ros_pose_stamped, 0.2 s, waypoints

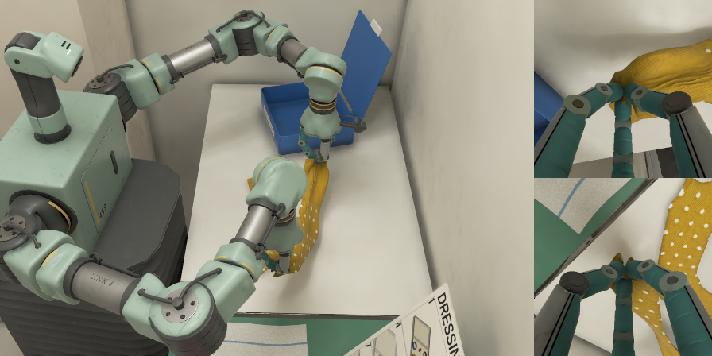R 477 -82 134, 0 0 -100, -43 90 0, 2, tips 0 -7 148, 8 6 148, -9 6 148. L 526 250 132, 0 0 -100, 36 -93 0, 1, tips 0 9 147, 6 -4 148, -8 -5 147. Base. Camera 567 -754 1049, -12 70 -70, 99 16 0
right_pose: {position: {x: 0.4772, y: -0.0825, z: 0.1335}, orientation: {x: 0.220, y: -0.976, z: -0.001, w: 0.000}}
right_gripper: {position: 0.0023}
right_thumb: {thumb_x: 0.0000, thumb_y: -0.0065, thumb_z: 0.1475}
right_index: {index_x: 0.0083, index_y: 0.0062, index_z: 0.1481}
right_middle: {middle_x: -0.0087, middle_y: 0.0060, middle_z: 0.1479}
left_pose: {position: {x: 0.5262, y: 0.2496, z: 0.1317}, orientation: {x: 0.983, y: 0.182, z: 0.000, w: 0.001}}
left_gripper: {position: 0.0013}
left_thumb: {thumb_x: 0.0000, thumb_y: 0.0087, thumb_z: 0.1467}
left_index: {index_x: 0.0063, index_y: -0.0043, index_z: 0.1485}
left_middle: {middle_x: -0.0083, middle_y: -0.0048, middle_z: 0.1468}
base: {forward: 0.0000, left: 0.0000, turn_left: 0.000}

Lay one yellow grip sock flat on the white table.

right_pose: {position: {x: 0.4983, y: -0.0547, z: 0.1333}, orientation: {x: 0.228, y: -0.974, z: 0.000, w: -0.003}}
right_gripper: {position: 0.0364}
right_thumb: {thumb_x: 0.0000, thumb_y: 0.0214, thumb_z: 0.1289}
right_index: {index_x: -0.0250, index_y: -0.0150, index_z: 0.1184}
right_middle: {middle_x: 0.0247, middle_y: -0.0142, middle_z: 0.1192}
left_pose: {position: {x: 0.5401, y: 0.2772, z: 0.1314}, orientation: {x: 0.982, y: 0.191, z: -0.001, w: 0.001}}
left_gripper: {position: 0.0341}
left_thumb: {thumb_x: 0.0000, thumb_y: -0.0173, thumb_z: 0.1291}
left_index: {index_x: -0.0265, index_y: 0.0151, index_z: 0.1177}
left_middle: {middle_x: 0.0240, middle_y: 0.0134, middle_z: 0.1191}
base: {forward: -0.0001, left: -0.0001, turn_left: 0.000}
